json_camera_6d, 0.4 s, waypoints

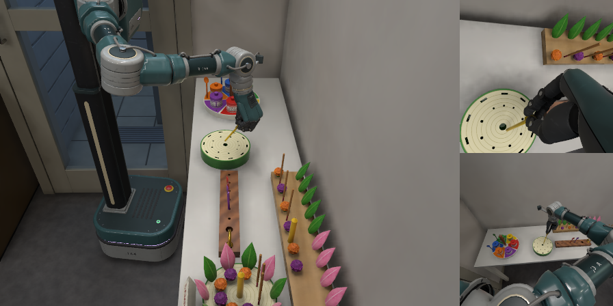R 35 -92 1180, -38 49 79, 72 69 -8, 0, tips 15 37 124, 24 49 125, 6 52 125, -10 42 57, -22 41 52. Base. Camera 841, 2 -77 -64
{"arm": {"position": [0.035, -0.092, 1.180], "rotation": [0.581, -0.535, 0.613, 0.719, 0.691, -0.079], "gripper": 0.000, "thumb": [0.015, 0.037, 0.124], "index": [0.024, 0.049, 0.125], "middle": [0.006, 0.052, 0.125], "ring": [-0.010, 0.042, 0.057], "little": [-0.022, 0.041, 0.052]}, "base": [0.000, 0.000, 0.000]}

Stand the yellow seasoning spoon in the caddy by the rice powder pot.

{"arm": {"position": [0.038, -0.098, 1.173], "rotation": [0.581, -0.534, 0.614, 0.719, 0.691, -0.080], "gripper": 0.000, "thumb": [0.016, 0.047, 0.121], "index": [0.022, 0.044, 0.123], "middle": [0.006, 0.048, 0.122], "ring": [-0.010, 0.043, 0.056], "little": [-0.022, 0.042, 0.051]}, "base": [0.000, 0.000, 0.000]}
